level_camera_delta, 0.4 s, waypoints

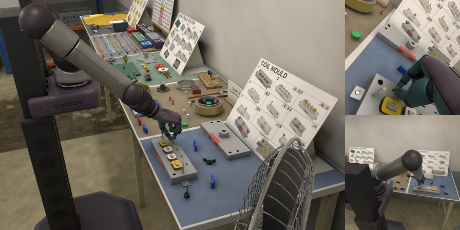R -25 650 1078, 11 99 1, 96 -11 26, 0, tips 15 38 124, 17 52 125, 7 45 65, -10 42 58, -22 41 53. Base. Camera 706, -2 46 89, 100 4 0

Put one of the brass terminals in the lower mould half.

R501500501500508507500t501504499i500496499m500500500r500501499l500500500 B500500500
